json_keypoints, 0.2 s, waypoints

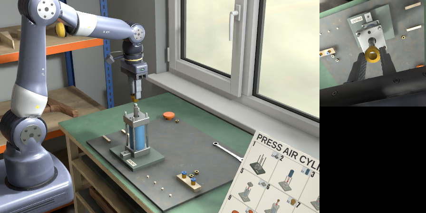R 474 27 268, 0 0 -100, 1 100 0, 28. Base. Camera -233 -1166 826, 52 76 -40, 82 -57 -2
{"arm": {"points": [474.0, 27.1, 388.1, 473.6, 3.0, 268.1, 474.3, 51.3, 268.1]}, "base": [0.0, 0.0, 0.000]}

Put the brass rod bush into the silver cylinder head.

{"arm": {"points": [473.8, 26.2, 382.6, 473.2, 16.9, 262.6, 473.4, 36.9, 262.7]}, "base": [0.1, 0.1, 0.000]}
